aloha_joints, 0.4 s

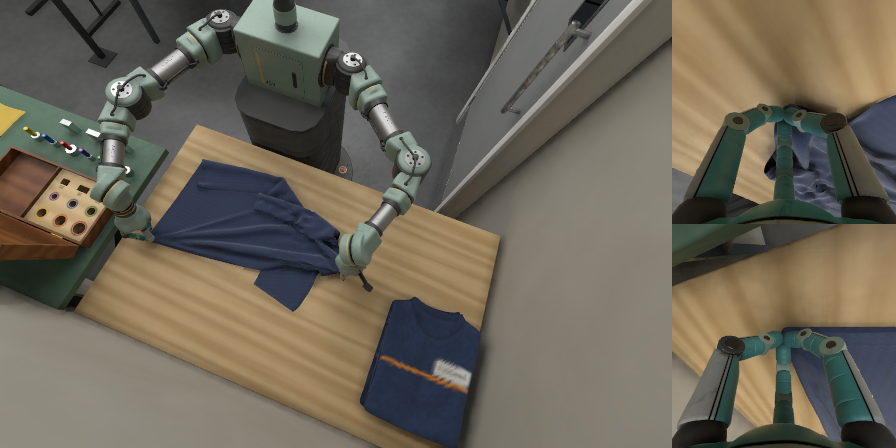R joints 91 25 -100 51 -112 81 49, 712 -242 821, 26 2 -97, -69 71 -17, 2, tips 0 -10 144, 8 4 143, -8 4 143. L joints 93 51 -94 71 -123 108 -25, 569 422 850, 0 0 -100, 99 -17 0, 1, tips 0 8 144, 9 -3 145, -8 -3 144. Torso joints 255. Base. Camera 774 414 1822, -32 -8 -94, -36 93 4
[1.624, 0.898, -1.635, 1.231, -2.138, 1.887, -0.442, 0.01, 0.000, 0.008, 0.144, 0.009, -0.003, 0.145, -0.008, -0.003, 0.144, 1.595, 0.431, -1.753, 0.891, -1.951, 1.422, 0.854, 0.02, 0.000, -0.010, 0.144, 0.008, 0.004, 0.143, -0.008, 0.004, 0.143, 0.255, 0.000, 0.000, 0.000]

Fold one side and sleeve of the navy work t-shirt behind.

[1.622, 0.882, -1.634, 1.186, -2.139, 1.874, -0.464, 0.00, 0.000, 0.002, 0.141, -0.002, 0.001, 0.139, 0.002, 0.001, 0.139, 1.595, 0.430, -1.753, 0.890, -1.951, 1.422, 0.853, 0.00, 0.000, -0.005, 0.141, 0.000, 0.000, 0.139, 0.000, 0.000, 0.139, 0.255, 0.000, 0.000, 0.000]
